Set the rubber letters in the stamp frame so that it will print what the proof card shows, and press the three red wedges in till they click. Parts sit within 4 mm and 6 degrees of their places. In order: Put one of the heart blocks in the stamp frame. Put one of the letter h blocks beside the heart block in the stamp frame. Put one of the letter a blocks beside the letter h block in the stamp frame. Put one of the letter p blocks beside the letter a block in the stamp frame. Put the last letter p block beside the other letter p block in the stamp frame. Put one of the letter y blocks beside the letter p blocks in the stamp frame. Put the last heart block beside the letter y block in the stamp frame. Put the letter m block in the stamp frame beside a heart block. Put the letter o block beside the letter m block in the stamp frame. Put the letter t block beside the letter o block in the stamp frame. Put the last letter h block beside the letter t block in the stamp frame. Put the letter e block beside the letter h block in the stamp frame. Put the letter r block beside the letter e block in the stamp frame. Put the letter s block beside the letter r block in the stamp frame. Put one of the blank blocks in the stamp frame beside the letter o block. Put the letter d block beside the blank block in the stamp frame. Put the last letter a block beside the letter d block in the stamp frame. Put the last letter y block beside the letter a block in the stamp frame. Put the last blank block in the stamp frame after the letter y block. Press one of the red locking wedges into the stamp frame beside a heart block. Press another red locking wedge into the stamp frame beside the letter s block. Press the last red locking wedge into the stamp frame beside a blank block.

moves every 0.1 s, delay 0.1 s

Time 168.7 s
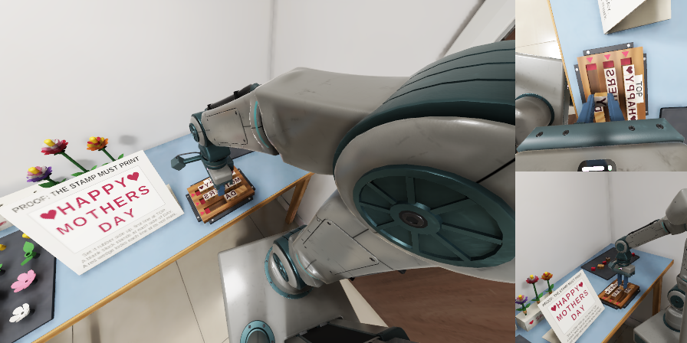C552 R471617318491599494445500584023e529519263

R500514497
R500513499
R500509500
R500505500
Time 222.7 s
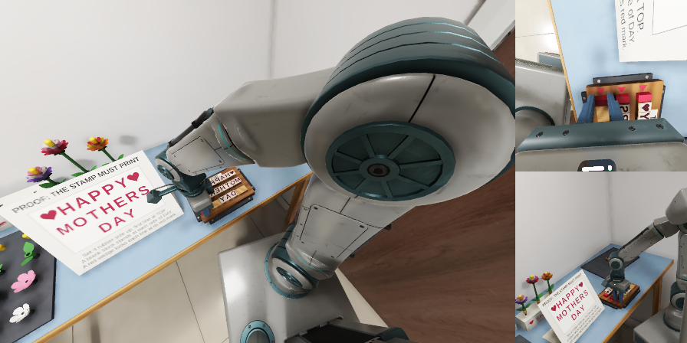C552 R459628308500600500444500583023e523519274

R500508500
R500510500
hold
R500509500
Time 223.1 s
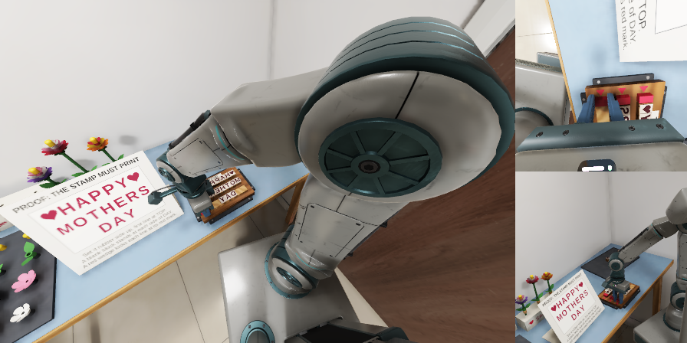C552 R459628309500600500444500583023e522519275

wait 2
R500505500
R500501500500500500510
R500500500500500500509
hold
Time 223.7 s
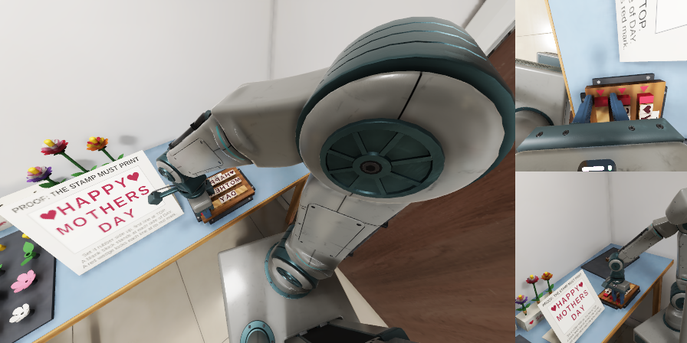C552 R459628308500600500444500583032e522519274

hold
hold
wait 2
R500495500
R500489500
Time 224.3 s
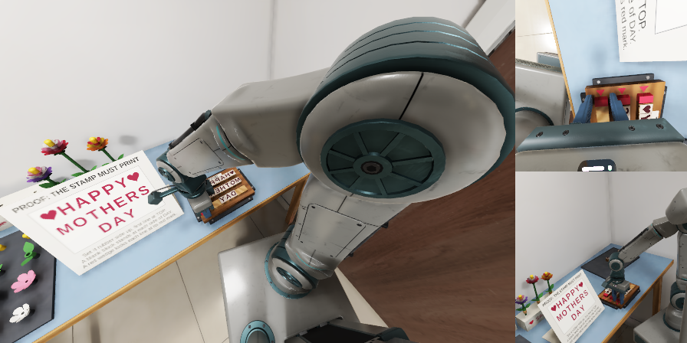C552 R459628308500600500444500583032e523519274

R501480501
R503474503500500500540
R507469509500500500540
R512466516500500500540
